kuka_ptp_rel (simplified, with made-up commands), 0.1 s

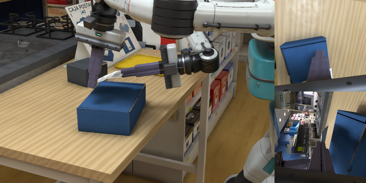R joints 80 4 -117 113 -6 -102 26, 505 53 141, 98 15 -16, -16 1 -99, 0. L joints 96 33 -92 85 85 -84 -38, 574 169 144, 21 0 -98, 98 0 21, 0. Torso joints 336. Base. Camera 226 1190 533, 19 -91 -36, -98 -21 -1

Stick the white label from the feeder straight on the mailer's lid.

R: PTP_REL {A1 -0.38, A2 -0.91, A3 0.23, A4 -0.41, A5 0.03, A6 -0.16, A7 -0.32}
R: GRIP(0.0)
